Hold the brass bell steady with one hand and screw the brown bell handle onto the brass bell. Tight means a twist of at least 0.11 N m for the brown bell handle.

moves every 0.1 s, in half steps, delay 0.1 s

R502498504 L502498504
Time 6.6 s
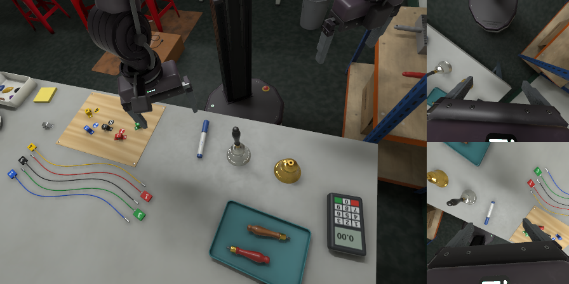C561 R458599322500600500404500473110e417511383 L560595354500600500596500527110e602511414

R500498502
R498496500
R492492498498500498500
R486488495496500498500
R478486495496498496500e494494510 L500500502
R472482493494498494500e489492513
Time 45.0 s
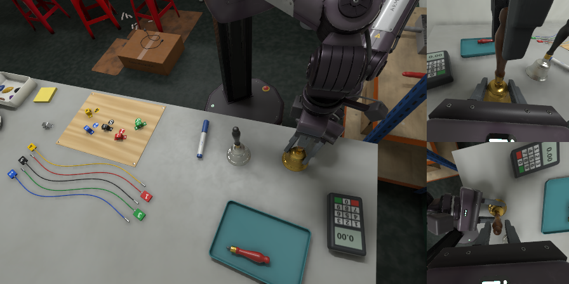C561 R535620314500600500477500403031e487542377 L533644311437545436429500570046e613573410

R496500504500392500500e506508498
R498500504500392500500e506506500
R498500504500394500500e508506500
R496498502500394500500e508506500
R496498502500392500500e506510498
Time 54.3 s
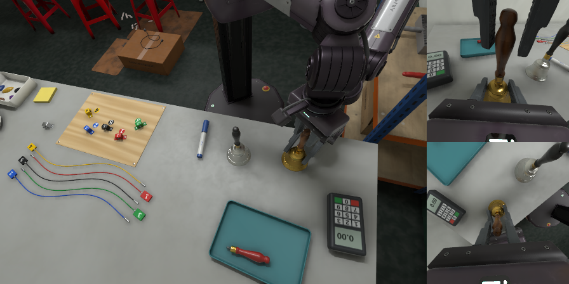C561 R535621314500600500440500580031e486540378 L533644311437545436429500570046e612573410

hold
R498500502500498500500
R498500502500500500488
hold
hold
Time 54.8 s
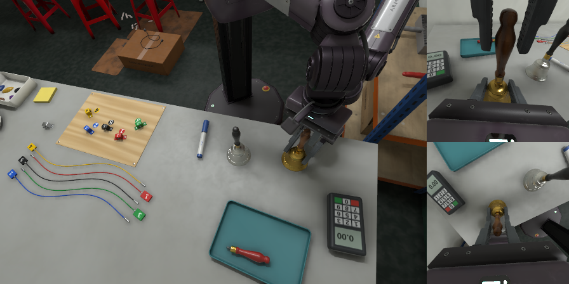C561 R535621314500600500427500568031e486539378 L533644311437545436429500570046e612573410

hold
hold
R496498502500500500496
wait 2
R496498504500508500500
R496498504500546500500
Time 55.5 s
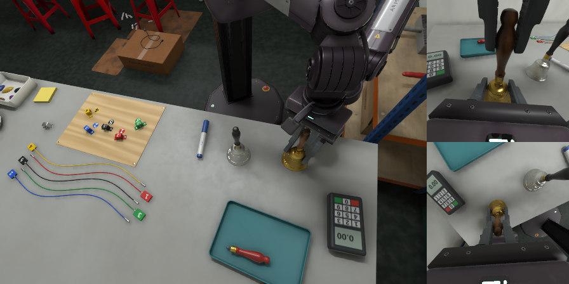C561 R535621314500600500429500570021e486539378 L533644311437545437429500570046e612573410

R496500502500586500500
R498500502500604500500
R498500502498606500500
R496500502498606500500
R496500502500606498500e510516497
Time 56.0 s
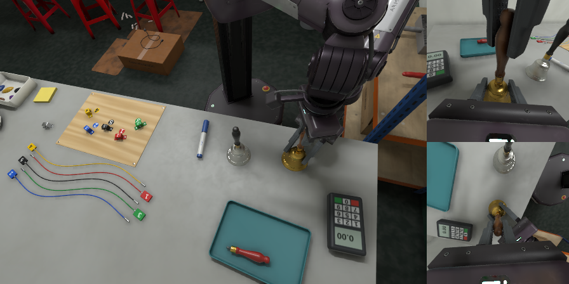C561 R535621314500600500514500599021e488546376 L533644311437545437429500570046e612573410

R496500502500606500500e502506500
R496500504498606500500e506508498
R496500502498608500500e504508498
R496500502500608500500e506506500
R496500502500606500500e512506503
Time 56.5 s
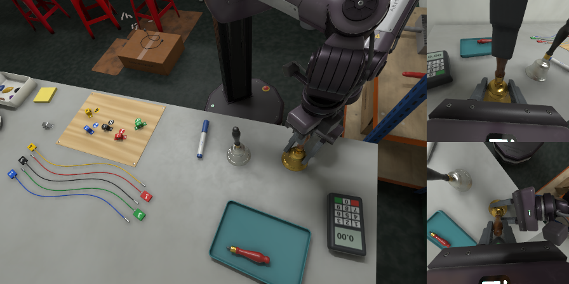C561 R535621314500600500592500539021e488546376 L533644311437545437429500570046e612573410

R496500502500606500500e508510500
R496500504500606500500e508508500
R496500502500608500500e508506500
R496500502500608500500e508506500
R496500504500606500500e508506500
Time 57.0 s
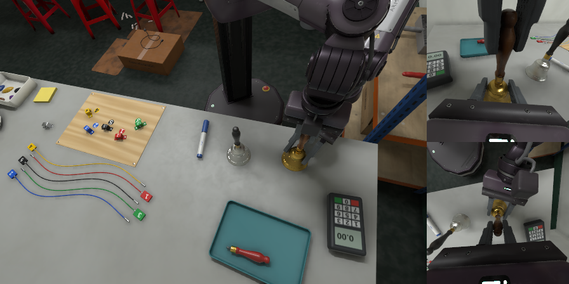C561 R536621314500600500581500441021e488546376 L533644311437545437429500570046e612573410

R496500504500606500500e508508500
R494500502500608500500e506508500
R494500502500608500500e510504502
R496500504500608500500e508508500
R496500504500606502500e510508502
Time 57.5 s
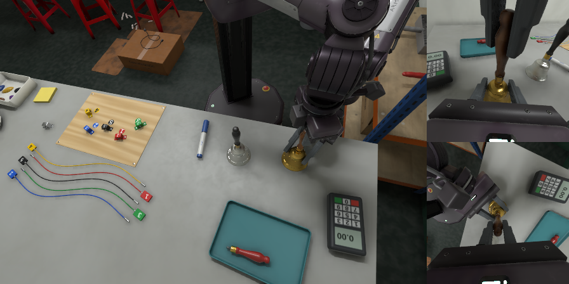C561 R536621314500600500491500400021e488546376 L533644311437545436429500570046e612573410

R494500504500606500500e508506500
R494500504500608500500e508506500
R494500504500608500500e506506500
R496500504500606500500e508506500
R496500504500606500500e510512500
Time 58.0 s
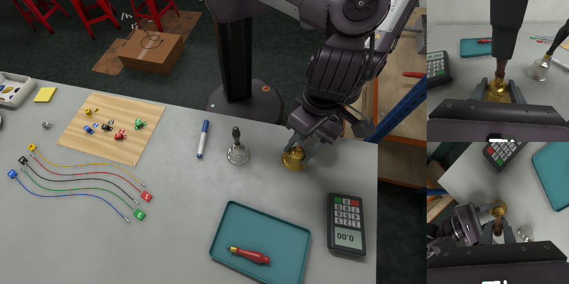C561 R536621314500600500415500447021e488546376 L533644311437545436429500570046e612573410

R496500504500608500500
R496500504500600500510e512520499
R496500504500562500500
R496500504500524500500
R496500504
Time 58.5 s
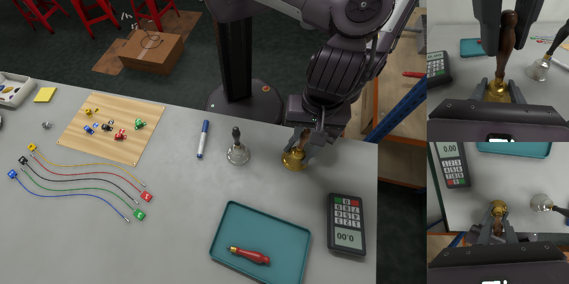C561 R535621314500600500403500524031e489549375 L533644311437545437429500570046e612573410

hold
hold
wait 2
R496500504500454500500
R496500504500408500500
R496500504500394500500
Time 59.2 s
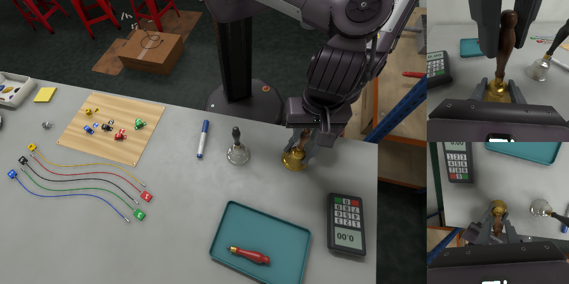C561 R535621314499600500401499490031e489547376 L533644311437545437429500570046e612573410

R496498504500394498500
R496498504500394498500e496488504
R496500504500394500500e502500502
R498500504500394500500e506506500
R498500502500394500500e506506500
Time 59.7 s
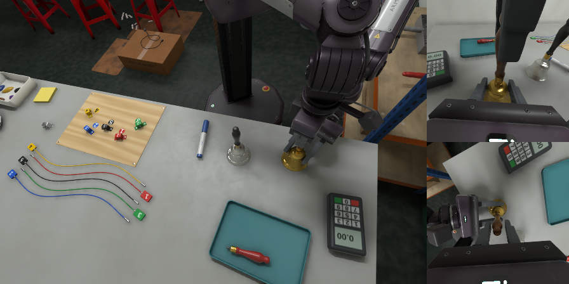C561 R535621314500600500457500410031e487542377 L533644311437545437429500570046e612573410

R498500502500392500500e506506500
R498498504500392500500e508508500
R498498504500392500500e504512498
R498500502500392500500e506508500
R496500502500394500500e504508498
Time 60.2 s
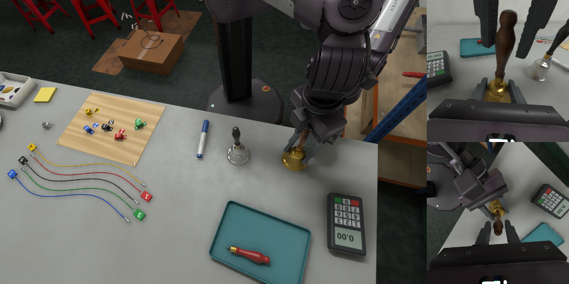C561 R535621314500600500556500417031e487542377 L533644311437545437429500570046e612573410

R498500504500394500500e502510498
R498500502500394500500e504506500
R498498502500392500500e506504502
R496498502500392500500e504506500
R496500504500392500500e504508498
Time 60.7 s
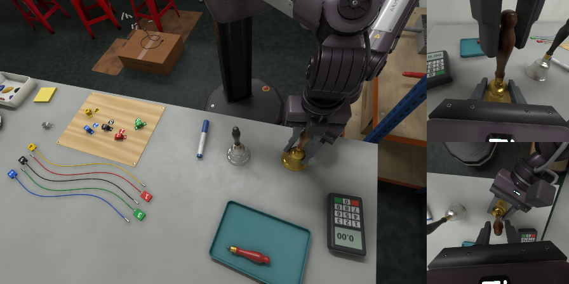C561 R535621314500600500600500505031e487542377 L533644311437545437429500570046e612573410

R498500502500394498500e504506498
R498500502500394500500e508508500
R496498502500394500500e506508500
R498498504500392500500e506506500
R498500502500392500500e506506500
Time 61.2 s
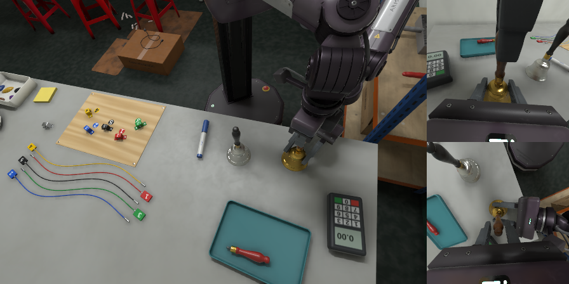C561 R535621314500600500547500588031e486541377 L533644311437545437429500570046e612573410

R498500502500392500500e506510498
R496498504500394500500e504508498
R498500504500394500500e504506500
R498500502500392500500
R496498502500400500500
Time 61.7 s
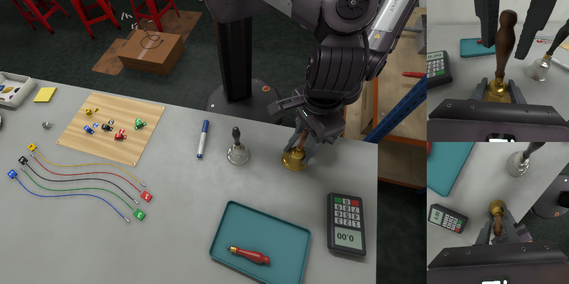C561 R535621314500600500448500586031e486540378 L533644311437545437429500570046e612573410

R496498502500438500500
hold
hold
R498498502500500500488
R498498504
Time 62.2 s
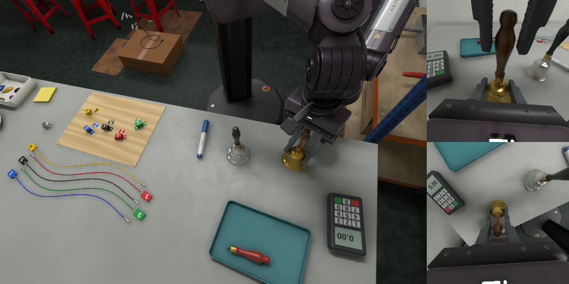C561 R535621314500600500427500568031e486539379 L533644311437545437429500570046e612573410

hold
hold
hold
R496500502500502500496
hold
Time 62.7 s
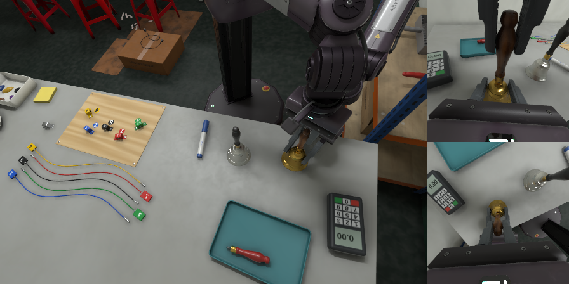C561 R535621314500600500427500568021e486539379 L533644311437545437429500570046e612573410

hold
R496500502500508500500
R496500502500546498500
R498500502500586500500
R498500502500602500500e517540487
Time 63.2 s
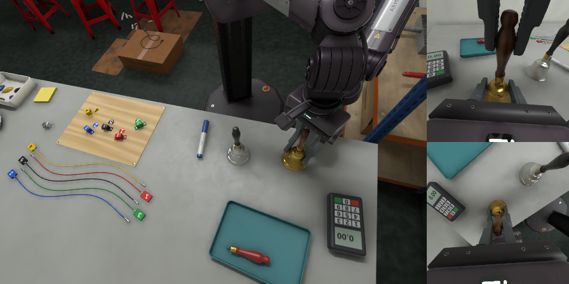C561 R535621314500600500446500584021e486540378 L533644311437545437429500570046e612573410

R498500502500606500500
R496500502500608500500
R496500504498606500500e506516496
R496500504498606500500e500502500
R496500502500606500500e504504502
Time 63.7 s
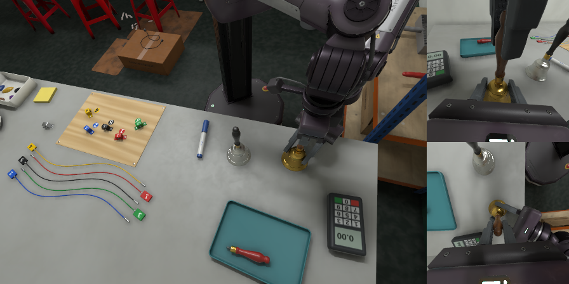C561 R535621314500600500553500585021e488546376 L533644311437545437429500570046e612573410

R496500502500606500500e508508500
R496500502500606500500e506506500
R496500502500608500500e504506500
R496500502498608500500e506510498
R496500502500606500500e508510500
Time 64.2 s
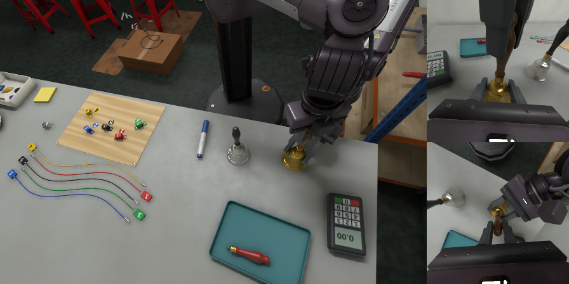C561 R536621314500600500600500499021e488546375 L533644311437545437429500570046e612573410

R496500502500606500500e508506502
R496500504500606502500e508506502
R496500504500608502500e508504502
R494500504500608500500e508504500
R494500504500606500500e506510498
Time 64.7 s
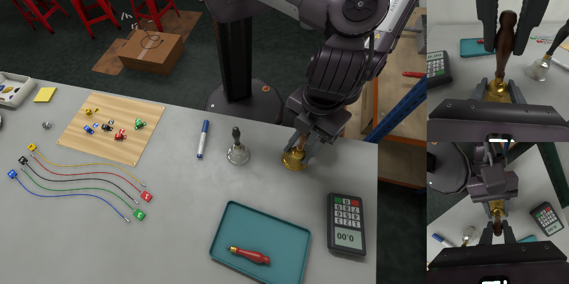C561 R536621314500600500551500414021e488546376 L533644311437545437429500570046e612573410

R496500504500608500500e510512500
R496500504500608500500e510510500
R496500504500606500500e508506500
R496500502500606500500e508504502
R496500504500608500500e508506502
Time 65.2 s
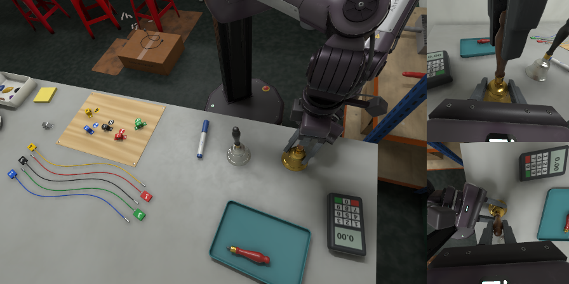C561 R536621314500600500462500407021e488546375 L533644311437545437429500570046e612573410

R494500504500608500500e506508500
R494500504500608500500e506510498
R496500504500608500500e508508500
R496500502500606500500
R496500504500598500510e514522499
